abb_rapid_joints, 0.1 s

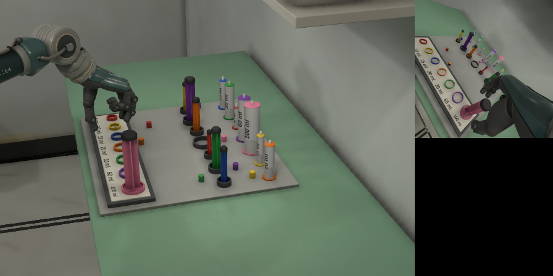R joints 76 84 -71 130 86 -58 10, 431 -217 186, 1 0 -100, 80 60 1, 57, tips 15 10 125, 24 83 126, 6 82 126, -10 40 66, -22 39 59. Torso joints 677. Camera 590 -1510 805, 3 89 -46, 100 -4 -2
MoveAbsJ [76.3,84.0,-70.7,129.6,85.9,-58.1,10.0], vmax, fine, tool0;
g_MoveTo 57.3;
Set_thumb [15.1,10.3,124.6];
Set_index [24.2,82.7,125.8];
Set_middle [6.3,82.4,125.8];
Set_ring [-9.7,39.9,66.2];
Set_little [-21.5,39.4,59.1];
Set_torso [677.3];

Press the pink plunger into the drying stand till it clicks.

MoveAbsJ [81.7,81.1,-66.6,126.9,91.7,-66.2,10.0], vmax, fine, tool0;
g_MoveTo 50.6;
Set_thumb [15.1,13.3,124.6];
Set_index [23.2,81.7,125.8];
Set_middle [6.3,81.4,125.8];
Set_ring [-9.4,39.3,66.5];
Set_little [-21.5,39.4,58.8];
Set_torso [681.1];
